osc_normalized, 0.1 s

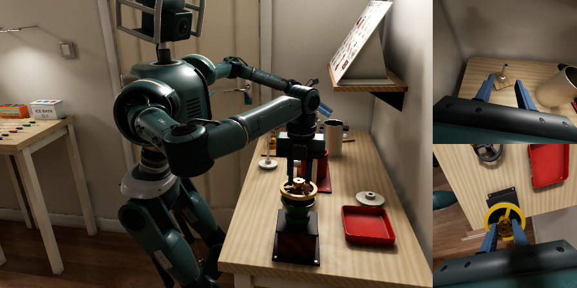R 451 -244 206, 0 1 -100, 100 -4 0, 30. L 567 570 125, 83 -17 -53, -20 -98 0, 44. Base. Camera 456 -1024 633, -24 89 -38, 97 24 -6

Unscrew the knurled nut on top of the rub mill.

[-0.002, -0.001, 0.000, -0.001, 0.003, 0.261, 0.98, 0.000, 0.000, 0.000, 0.000, 0.000, 0.000, 0.20, 0.000, 0.000, 0.000]
